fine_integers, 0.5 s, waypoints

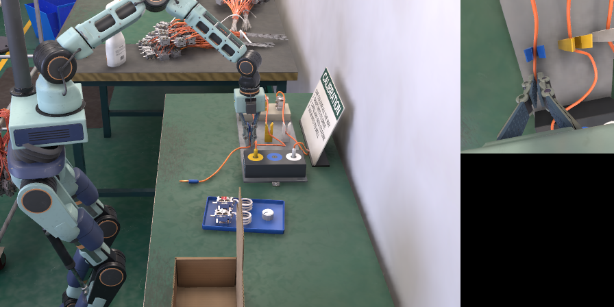R 623 -60 841, 4 2 -100, 99 -16 4, 3. Base. Camera 90 -1841 1887, 22 83 -51, 97 -24 2
62287,-6037,84126,23823,20301,761,270,0,0,0

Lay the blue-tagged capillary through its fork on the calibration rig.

62652,-4493,84268,23100,19463,432,0,5,0,0
